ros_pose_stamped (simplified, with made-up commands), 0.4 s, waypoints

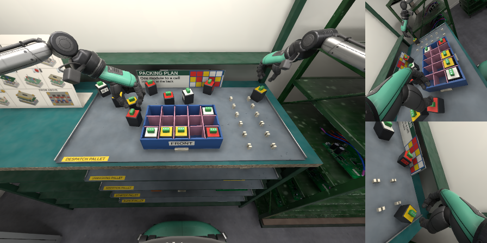R 675 -383 133, 19 -28 -94, 82 58 -1, 22, tips 15 29 124, 24 66 125, 6 66 125, -10 40 66, -22 39 59. L 493 172 142, 0 0 -100, -33 94 0, 24, tips 15 -27 124, 24 -66 125, 6 -66 125, -10 -40 66, -21 -39 60. Base. Head -1 43. Camera 124 -1 462, 66 -1 -75, -1 -100 0
right_pose: {position: {x: 0.6748, y: -0.3826, z: 0.1325}, orientation: {x: 0.451, y: 0.875, z: -0.085, w: 0.151}}
right_gripper: {position: 0.0224}
right_thumb: {thumb_x: 0.0150, thumb_y: 0.0287, thumb_z: 0.1236}
right_index: {index_x: 0.0236, index_y: 0.0659, index_z: 0.1249}
right_middle: {middle_x: 0.0062, middle_y: 0.0663, middle_z: 0.1251}
right_ring: {ring_x: -0.0099, ring_y: 0.0400, ring_z: 0.0660}
right_little: {little_x: -0.0215, little_y: 0.0390, little_z: 0.0592}
left_pose: {position: {x: 0.4929, y: 0.1716, z: 0.1421}, orientation: {x: 0.168, y: -0.986, z: -0.002, w: 0.000}}
left_gripper: {position: 0.0240}
left_thumb: {thumb_x: 0.0153, thumb_y: -0.0274, thumb_z: 0.1243}
left_index: {index_x: 0.0240, index_y: -0.0662, index_z: 0.1252}
left_middle: {middle_x: 0.0061, middle_y: -0.0665, middle_z: 0.1252}
left_ring: {ring_x: -0.0097, ring_y: -0.0401, ring_z: 0.0658}
left_little: {little_x: -0.0213, little_y: -0.0387, little_z: 0.0596}
base: {forward: 0.0000, left: 0.0000, turn_left: 0.000}
head: {pan: -0.013, tilt: 0.749}

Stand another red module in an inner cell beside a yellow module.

right_pose: {position: {x: 0.6764, y: -0.3854, z: 0.1320}, orientation: {x: 0.460, y: 0.886, z: -0.032, w: 0.053}}
right_gripper: {position: 0.0249}
right_thumb: {thumb_x: 0.0153, thumb_y: 0.0267, thumb_z: 0.1246}
right_index: {index_x: 0.0236, index_y: 0.0668, index_z: 0.1258}
right_middle: {middle_x: 0.0062, middle_y: 0.0667, middle_z: 0.1256}
right_ring: {ring_x: -0.0098, ring_y: 0.0400, ring_z: 0.0665}
right_little: {little_x: -0.0215, little_y: 0.0394, little_z: 0.0600}
left_pose: {position: {x: 0.5182, y: 0.1938, z: 0.1308}, orientation: {x: -0.050, y: -0.999, z: -0.001, w: 0.001}}
left_gripper: {position: 0.0237}
left_thumb: {thumb_x: 0.0145, thumb_y: -0.0276, thumb_z: 0.1243}
left_ring: {ring_x: -0.0097, ring_y: -0.0401, ring_z: 0.0660}
left_little: {little_x: -0.0211, little_y: -0.0388, little_z: 0.0596}
base: {forward: 0.0000, left: -0.0001, turn_left: 0.000}
